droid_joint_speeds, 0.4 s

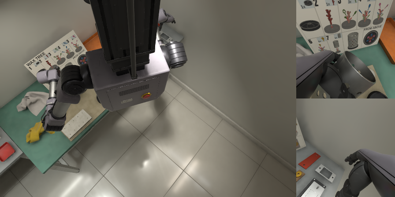R joints 23 9 79 -22 -77 55, 584 -424 273, 6 -1 -100, 56 -83 4, 96, tips 15 -12 123, 26 105 124, 5 106 125, -16 106 122, -40 102 103. L joints -14 35 106 47 -73 55, 353 355 170, -22 -66 -72, -68 -43 60, 96, tips 14 9 123, 26 -106 124, 5 -102 126, -16 -102 121, -38 -96 106. Torso joints 694. Base. Camera -417 78 1432, 36 -15 -92, -31 -95 4

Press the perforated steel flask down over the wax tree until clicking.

[0.00, 0.00, 0.00, 0.00, 0.00, 0.00, 0.00, 0.000, 0.000, 0.000, 0.000, 0.000, 0.000, 0.000, 0.000, 0.000, 0.000, 0.000, 0.000, 0.000, 0.000, 0.000, -0.13, 0.14, 0.10, 0.68, 0.32, -0.56, 0.13, 0.000, 0.000, 0.000, 0.000, 0.000, 0.000, 0.000, 0.000, 0.000, 0.000, 0.000, 0.000, 0.000, 0.000, 0.000, 0.000, 0.000, 0.000, 0.000]
